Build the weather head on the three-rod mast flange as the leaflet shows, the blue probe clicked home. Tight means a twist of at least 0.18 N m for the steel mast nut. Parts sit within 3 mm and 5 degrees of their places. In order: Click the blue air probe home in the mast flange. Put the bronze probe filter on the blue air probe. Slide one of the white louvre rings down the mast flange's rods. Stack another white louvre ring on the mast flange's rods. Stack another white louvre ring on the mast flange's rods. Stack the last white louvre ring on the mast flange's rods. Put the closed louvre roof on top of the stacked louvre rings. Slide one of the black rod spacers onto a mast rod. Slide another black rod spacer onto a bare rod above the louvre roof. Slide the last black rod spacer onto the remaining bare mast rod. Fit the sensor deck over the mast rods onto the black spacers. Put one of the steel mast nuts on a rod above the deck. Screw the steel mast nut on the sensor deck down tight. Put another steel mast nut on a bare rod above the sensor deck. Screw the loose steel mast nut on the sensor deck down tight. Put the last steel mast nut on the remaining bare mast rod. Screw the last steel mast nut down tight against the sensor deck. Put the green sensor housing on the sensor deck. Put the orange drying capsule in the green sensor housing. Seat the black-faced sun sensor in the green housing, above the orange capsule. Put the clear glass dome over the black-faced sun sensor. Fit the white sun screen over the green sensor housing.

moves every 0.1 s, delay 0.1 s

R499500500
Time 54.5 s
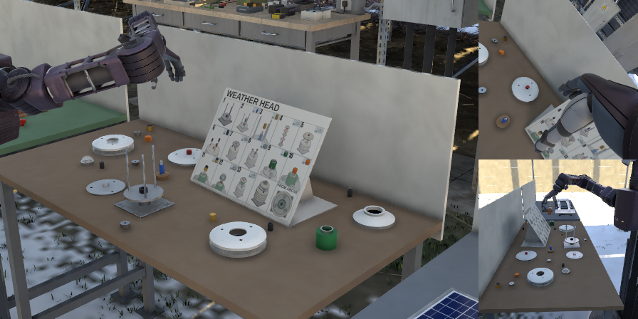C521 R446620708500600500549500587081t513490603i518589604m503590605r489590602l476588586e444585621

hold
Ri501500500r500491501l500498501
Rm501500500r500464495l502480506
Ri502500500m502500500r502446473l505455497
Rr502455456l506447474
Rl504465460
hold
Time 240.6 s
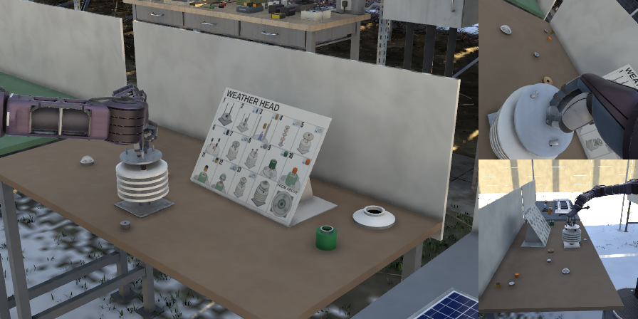C521 R433657668501600503519497598014t513523605i520551605m504550605r491536547l482535543e439607578

Rt500493500i500509500m500510500r500498502l500499503
Rm501509500r500498503
Rt500499500i499504500m501505500r500498506l501498505
Ri499501500l500500503
Rt500502500l500500503
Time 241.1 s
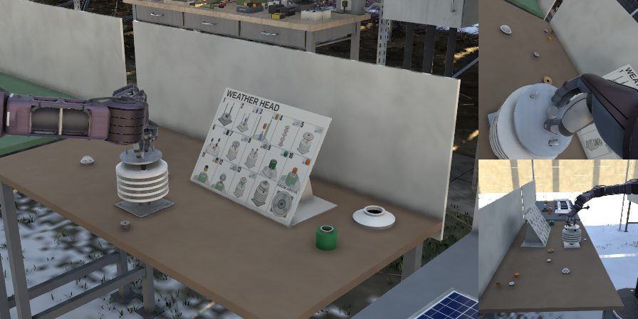C521 R433657668501600503519497598030t512517605i521559605m505559605r492534549l482534545e439607578

Rr500500502l500500501
Rt500501500r500500502l500500501
Rl500500501
R498495500
R498490499e501493500
R499486499l501500501e502489498
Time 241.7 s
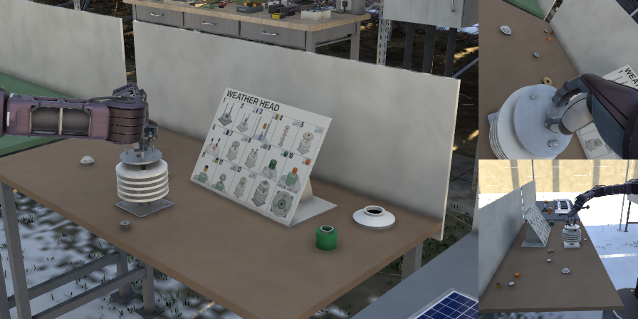C521 R433656668501600503519497598028t513519605i520560605m505560605r492534555l481534549e439607578

R499485500l501499501e501492500
R499490500
hold
hold
R495495487t500496500i500504500m500504500
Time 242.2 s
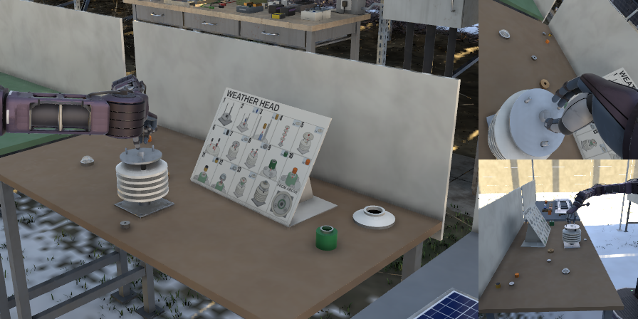C521 R433651668501600503519497598028t513519605i520560605m505560605r492534555l482533550e439604577

R492493473500501499500
R489499458500502500500
R487509450500503500500
R486516447500503500500
R487522450500503500500
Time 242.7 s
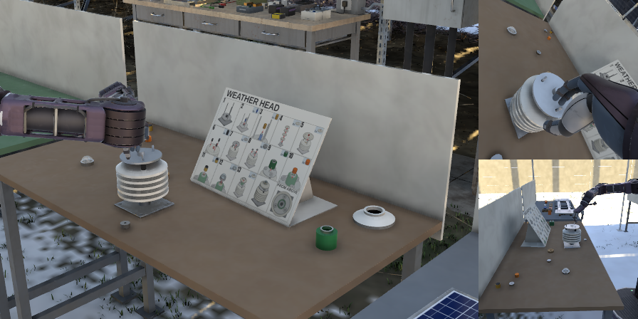C521 R429653649501600503522496597036t513515605i520563605m505563605r492534555l482533550e442603563

R489532462
R492542474500501501500
R496548487
R498550496e498516505
R499546500
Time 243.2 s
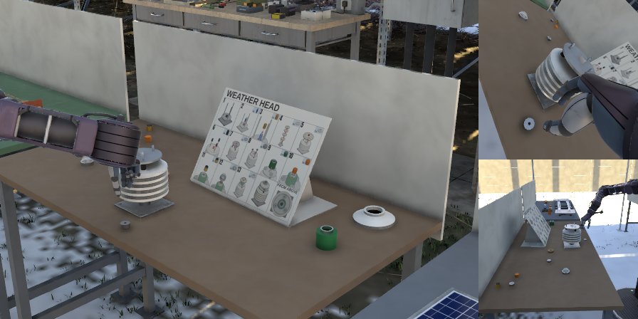C521 R425673634501600504525496597036t513515605i520563605m505564605r492534555l482533550e440608549

R499537500
R498521500
hold
hold
hold
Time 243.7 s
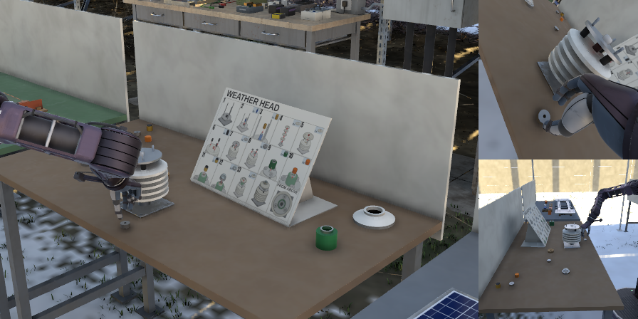C521 R425686634501600504524496597036t513515605i520563605m505564605r492534555l482533550e439615552

R500509500
R500518500499500499500
R499521500
R499518501
R499511500
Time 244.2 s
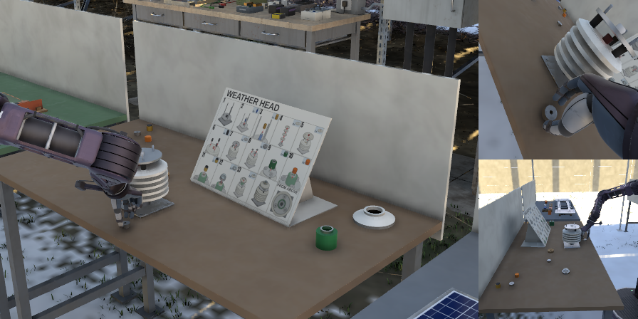C521 R425692634501600503524497597036t513515605i520563605m505564605r492534555l482533550e439618553

hold
hold
hold
Rt500506500i500495500m500496500
hold
Rt500506500m500496500
